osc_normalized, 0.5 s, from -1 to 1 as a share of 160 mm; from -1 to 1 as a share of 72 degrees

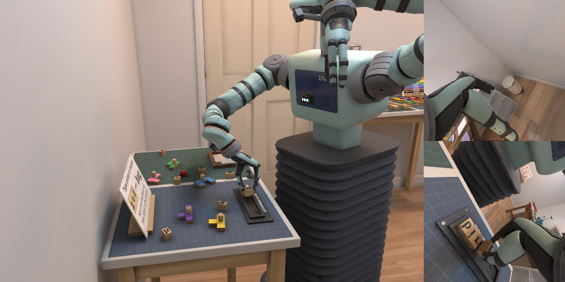R 425 63 51, 15 27 -95, -93 36 -4, 13, tips 13 20 105, 13 54 106, 6 37 53. L 435 352 407, 0 1 -100, -64 -77 -1, 81, tips 13 10 103, 18 -89 104, 3 -90 105. Base. Camera 954 801 497, -46 -83 -31, -87 49 -4

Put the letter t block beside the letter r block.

[-0.022, 0.004, -0.079, -0.028, -0.069, 0.001, 1.00, 0.000, 0.000, 0.000, 0.000, 0.000, 0.000, 0.000, 0.000, 0.000, 0.000, 0.000, 0.000, 0.000, 0.000, 0.000, -1.00, 0.000, 0.000, 0.000, 0.000, 0.000, 0.000, 0.000, 0.000, 0.000, 0.000, 0.000, 0.000]
